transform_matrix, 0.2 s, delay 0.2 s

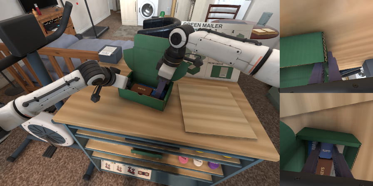R 569 -43 36, 6 16 -99, -94 34 0, 33. L 629 115 31, 68 -25 -69, 34 94 0, 9. Base. Head 5 44. Camera 152 7 431, 72 6 -69, 9 -100 0
right matrix: -0.334 -0.941 0.055 0.569 -0.927 0.338 0.160 -0.043 -0.170 0.002 -0.986 0.036; gripper: 0.033
left matrix: -0.654 0.339 0.676 0.629 0.234 0.941 -0.245 0.115 -0.719 -0.002 -0.694 0.031; gripper: 0.009
base: 0.000 0.000 0.000
head: 0.089 0.766

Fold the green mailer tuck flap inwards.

right matrix: -0.335 -0.941 0.055 0.571 -0.927 0.339 0.161 -0.043 -0.170 0.003 -0.985 0.029; gripper: 0.047
left matrix: -0.657 0.336 0.675 0.630 0.233 0.942 -0.243 0.116 -0.717 -0.002 -0.697 0.028; gripper: 0.008
